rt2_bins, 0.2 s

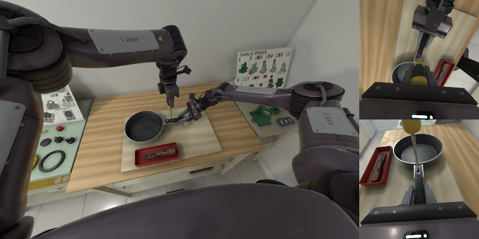R 543 -103 71, 0 77 -64, 100 0 0, 28. L 543 -51 215, 1 1 -100, -98 -22 -1, 29. Base. Camera 129 -16 632, 58 -11 -80, -19 -98 0

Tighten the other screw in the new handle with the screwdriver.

0 128 128 128 128 128 128 255 129 129 128 128 128 209 255 128 128 128
